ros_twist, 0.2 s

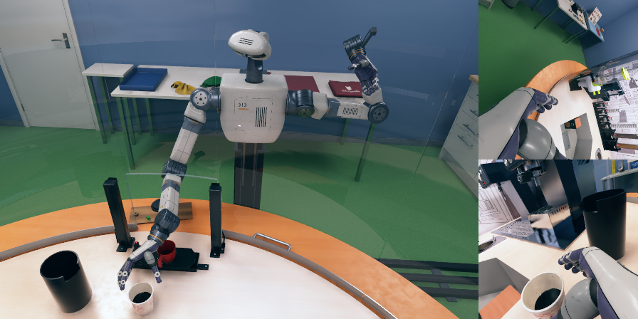R 745 -360 899, 79 20 -58, 32 -94 11, 96, tips 15 -11 123, 21 105 124, 4 105 125, -13 105 122, -28 100 104. L 219 397 1429, 85 -51 -12, -38 -77 51, 96, tips 15 12 123, 21 -106 124, 4 -106 125, -13 -107 122, -28 -104 102. Base. Camera 1372 -43 1823, -83 -1 -56, -2 100 2

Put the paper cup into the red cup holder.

right_twist: {linear: {x: 0.000, y: 0.000, z: 0.000}, angular: {x: 0.00, y: 0.00, z: 0.00}}
right_gripper: {position: 0.096}
right_thumb: {thumb_x: 0.000, thumb_y: 0.000, thumb_z: 0.000}
right_index: {index_x: 0.000, index_y: 0.000, index_z: 0.000}
right_middle: {middle_x: 0.000, middle_y: 0.000, middle_z: 0.000}
right_ring: {ring_x: 0.000, ring_y: 0.000, ring_z: 0.000}
right_little: {little_x: 0.000, little_y: 0.000, little_z: 0.000}
left_twist: {linear: {x: 0.000, y: 0.000, z: 0.000}, angular: {x: 0.00, y: 0.00, z: 0.00}}
left_gripper: {position: 0.096}
left_thumb: {thumb_x: 0.000, thumb_y: 0.000, thumb_z: 0.000}
left_index: {index_x: 0.000, index_y: 0.000, index_z: 0.000}
left_middle: {middle_x: 0.000, middle_y: 0.000, middle_z: 0.000}
left_ring: {ring_x: 0.000, ring_y: 0.000, ring_z: 0.000}
left_little: {little_x: 0.000, little_y: 0.000, little_z: 0.000}
cmd_vel: {linear: {x: 0.000, y: 0.000}, angular: {z: 0.00}}
